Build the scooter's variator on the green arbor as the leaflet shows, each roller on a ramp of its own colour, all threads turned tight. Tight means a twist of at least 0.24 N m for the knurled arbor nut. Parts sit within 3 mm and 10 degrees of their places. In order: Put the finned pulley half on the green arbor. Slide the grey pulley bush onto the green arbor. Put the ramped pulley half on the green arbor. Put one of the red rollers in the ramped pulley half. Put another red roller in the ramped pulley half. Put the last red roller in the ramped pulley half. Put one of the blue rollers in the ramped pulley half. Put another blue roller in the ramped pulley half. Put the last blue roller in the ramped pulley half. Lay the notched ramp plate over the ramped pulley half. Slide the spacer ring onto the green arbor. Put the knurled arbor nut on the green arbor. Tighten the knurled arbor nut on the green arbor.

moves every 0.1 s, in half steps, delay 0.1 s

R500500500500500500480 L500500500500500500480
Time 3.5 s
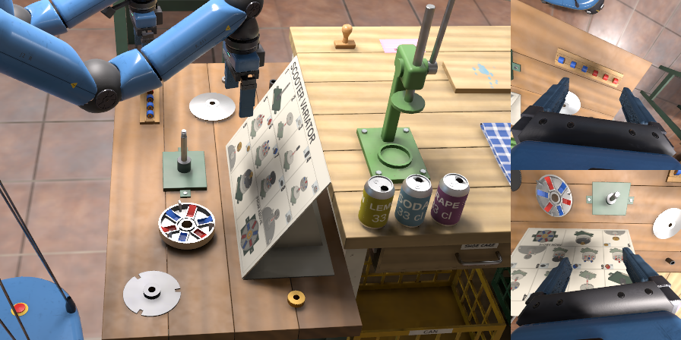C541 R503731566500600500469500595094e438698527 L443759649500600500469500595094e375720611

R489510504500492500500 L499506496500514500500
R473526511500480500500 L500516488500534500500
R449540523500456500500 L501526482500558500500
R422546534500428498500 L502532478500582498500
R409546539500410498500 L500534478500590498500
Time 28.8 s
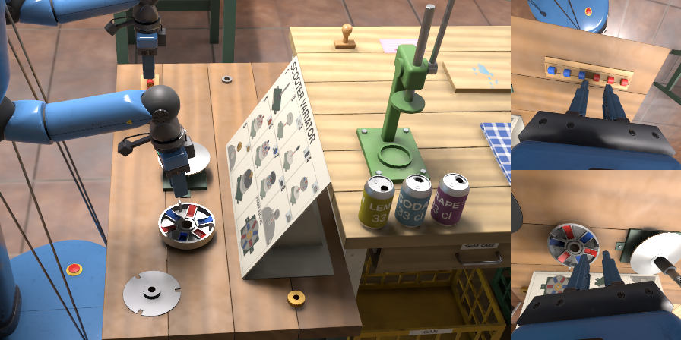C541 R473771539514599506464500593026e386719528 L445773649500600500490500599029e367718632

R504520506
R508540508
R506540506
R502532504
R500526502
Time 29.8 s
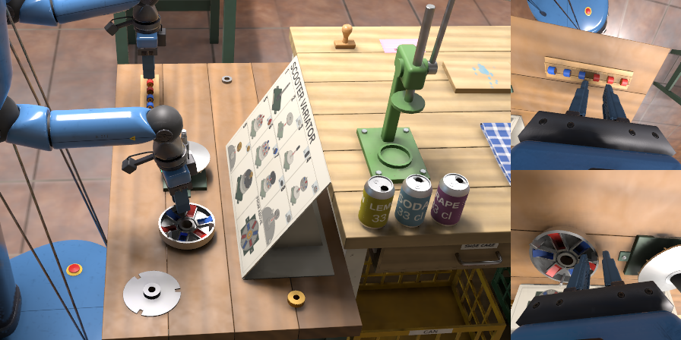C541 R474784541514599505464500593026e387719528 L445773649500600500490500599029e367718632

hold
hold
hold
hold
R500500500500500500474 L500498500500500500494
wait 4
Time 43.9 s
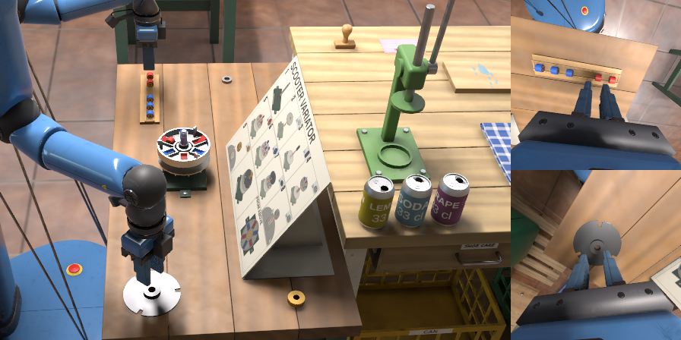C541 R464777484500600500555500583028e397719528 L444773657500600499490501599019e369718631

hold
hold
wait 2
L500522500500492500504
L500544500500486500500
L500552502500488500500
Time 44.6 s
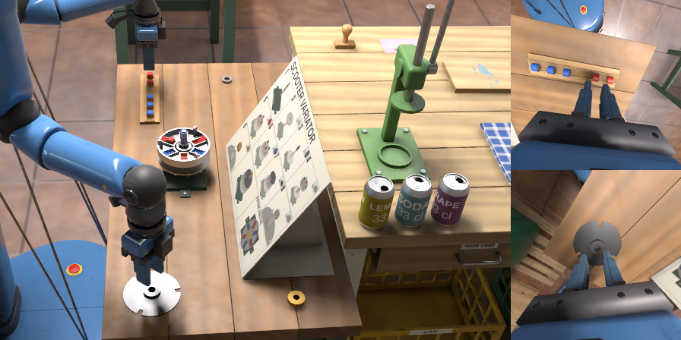C541 R464777484500600500555500583028e397719528 L444775658500600500487500599019e369718631

L500550502500490500500
L500538500
L500522500
L500510500
hold
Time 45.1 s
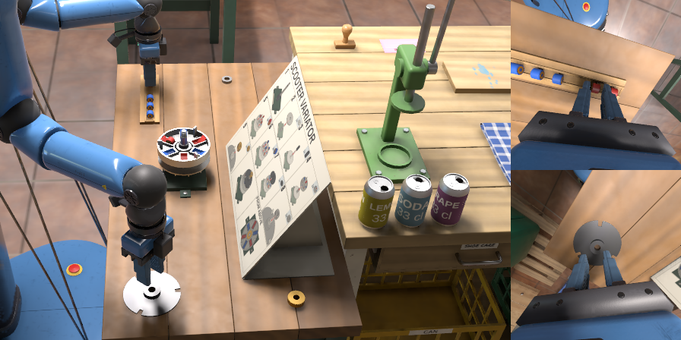C541 R464777484500600500555500583028e397719528 L444787658500600500480500598023e370718631

hold
L500498500
hold
hold
L500500500500500500477
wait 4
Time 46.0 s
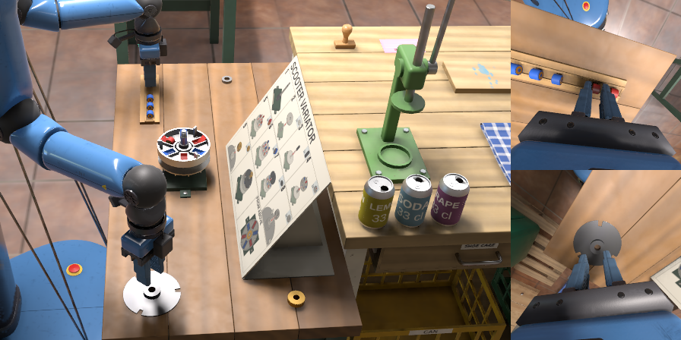C541 R464777484500600500555500583028e397719528 L444787658500600500480500598019e370718631

hold
L500496500
L502478496
L506458486500498500500
L520446454500494500500
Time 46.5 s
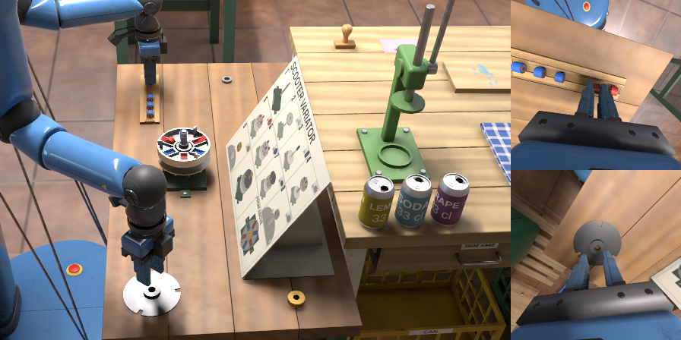C541 R464777484500600500555500583028e397719528 L444785658500600500480500598013e370718631

L536440420500488500500
L548442398498486500500
L552446390498482500500
L554450386498480500500
L554454386498480500500
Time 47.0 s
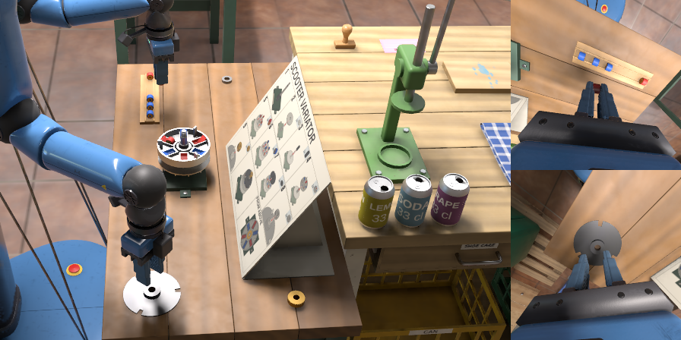C541 R464777484500600500555500583028e397719528 L456768634500600501467499595013e375719636

L554458384498478500500
L554460382498478500500
L554466380498478500500
L556472380498480500500
L556486384498482500500
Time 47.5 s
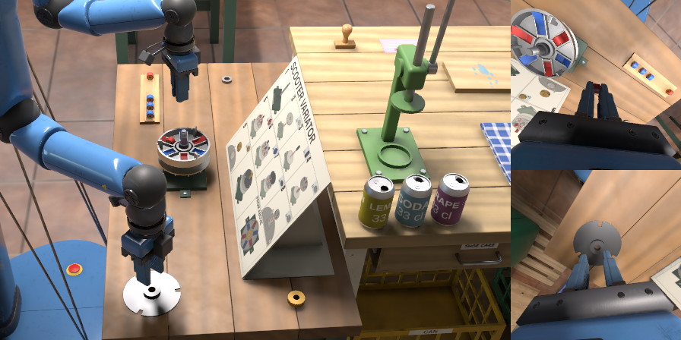C541 R464777484500600500555500583028e397719528 L470758602500600501449499586013e396718631

L550502392498484500500
L536520424498490500500
L520530458498494500500
L508528482
L502518496
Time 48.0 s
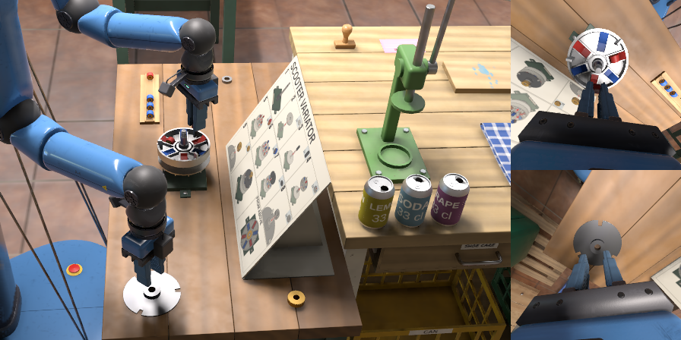C541 R464777484500600500555500583028e397719528 L480761581500600500441499581013e411714620

hold
L500502502
hold
hold
hold
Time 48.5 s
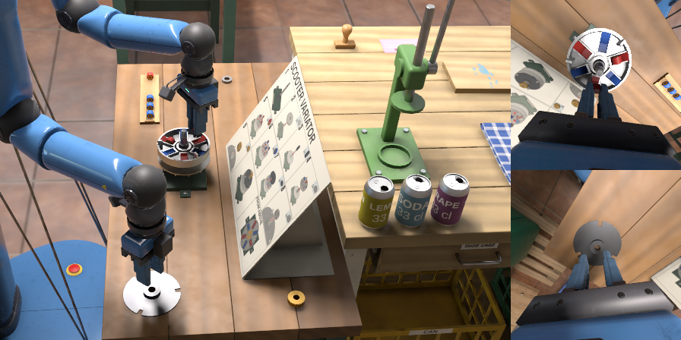C541 R464777484500600500555500583028e397719528 L480763581500600500441500581013e411714620

hold
L500514498500502500500
L500526496500504500500
L500528498
L500524500
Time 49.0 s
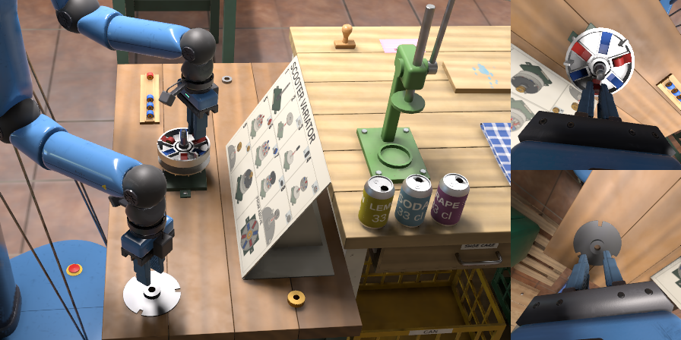C541 R464777484500600500555500583028e397719528 L480767580500600500442500581013e411713620

L498520500
L498514500
hold
L500500500
hold
hold
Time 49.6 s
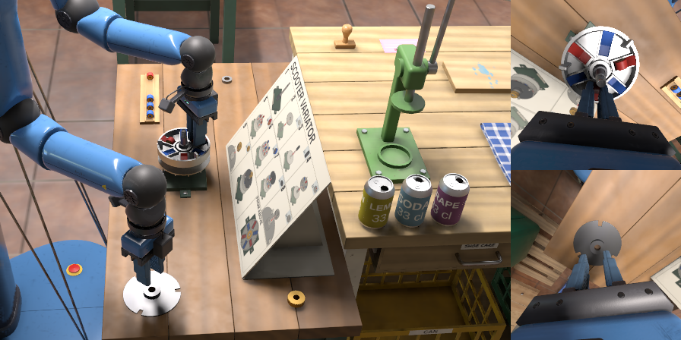C541 R464777484500600500555500583028e397719528 L480771580500600500442500582013e411714620

L500500500500500500510
L500500500500500500506
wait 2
L500488500
L500464500
L492456520500504500500
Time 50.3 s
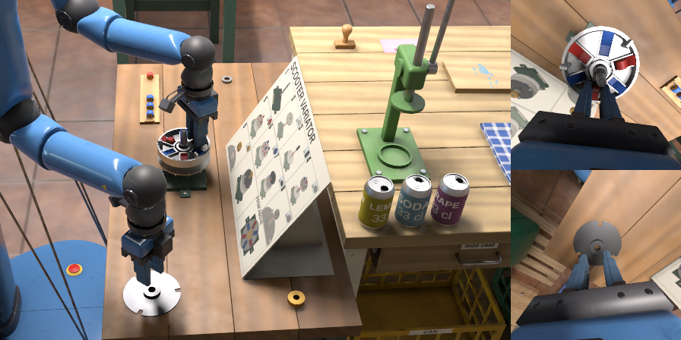C541 R464777484500600500555500583028e397719528 L480770580500600500442500582019e411714620

L476466554500506500500
L462480586500510500500
L452490610500516500500
L446500624500520500500
L446504626502522500500
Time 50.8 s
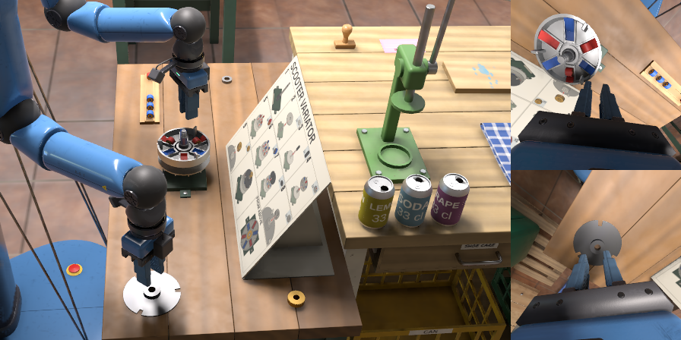C541 R464777484500600500555500583028e397719528 L473762597500600499449501586019e400717628

L446508624502524500500
L446510622502526502500
L446512624502526502500
L446514626502524500500
L446518624502522500500
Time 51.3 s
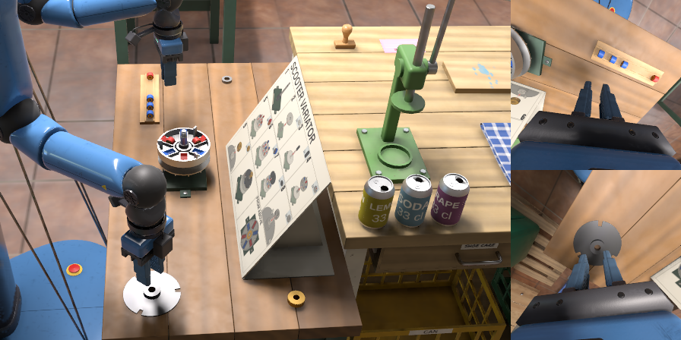C541 R464777484500600500555500583028e397719528 L459764631500600499470501595019e380719636

L448520624502522500500
L452524614502518500500
L460528594504514500500
L472528566504510502500
L484524536
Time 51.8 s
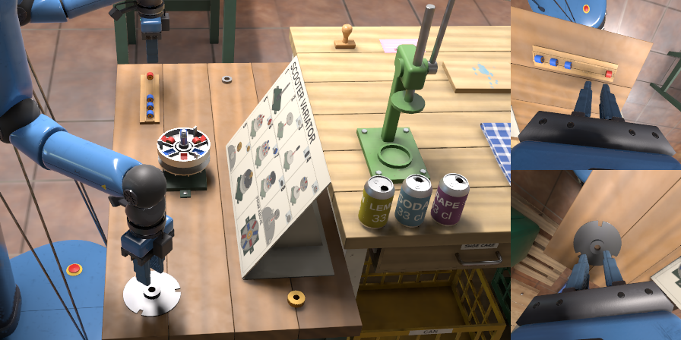C541 R464776484501600500555500583028e397719528 L445770662501600499487501599019e372718631

L492516516502502500500
hold
hold
L500500500
hold
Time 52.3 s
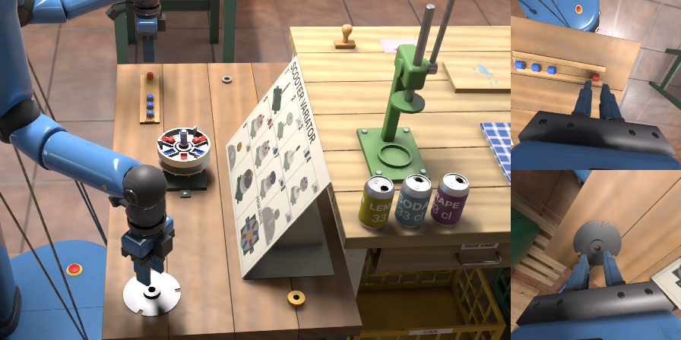C541 R464777484500600500555500583028e397719528 L443773667500600500490500599019e372718630

hold
L500522500500500500504
L500544500
L500552500
L500550500
L500538500
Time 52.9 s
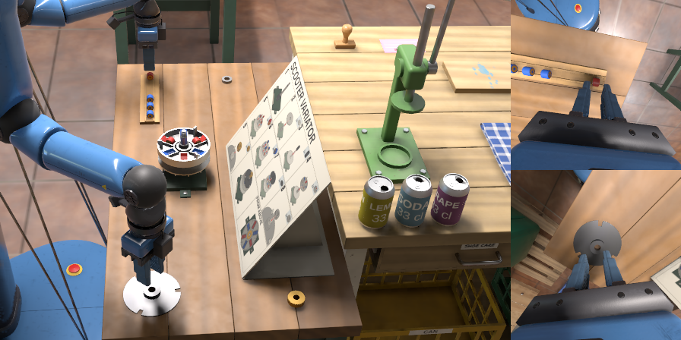C541 R464777484500600500555500583028e397719528 L443781667500600500490500599023e372718630

L500522500
L500508500
L500502500
hold
hold
hold
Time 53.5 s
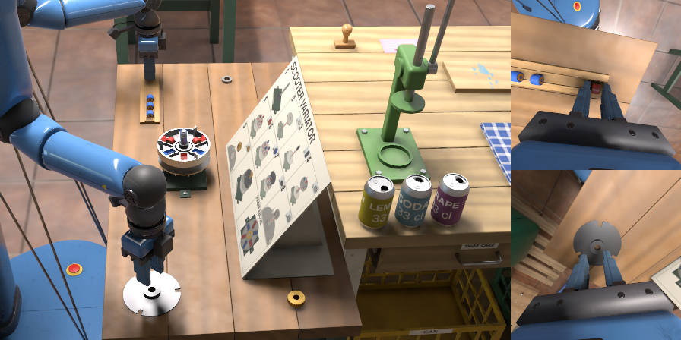C541 R464777484500600500555500583028e397719528 L443787667500600500490500599023e373718630

L500498500500500500477
hold
L500500500
hold
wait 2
L500488498
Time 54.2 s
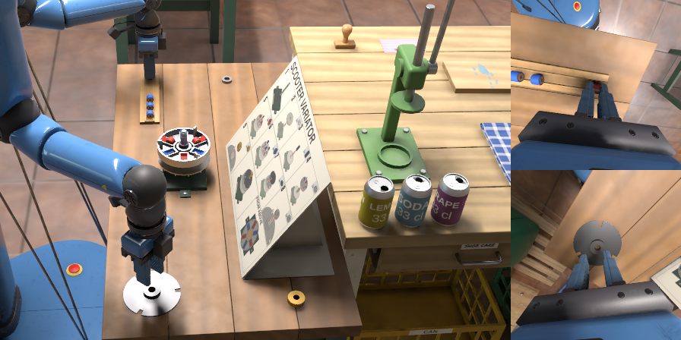C541 R464777484500600500555500583028e397719528 L443787667500600500490500599013e373718630

L502466494500502500500
L506450470500512500500
L514442432500524500500
L520446402500534500500
L522454388498542500500
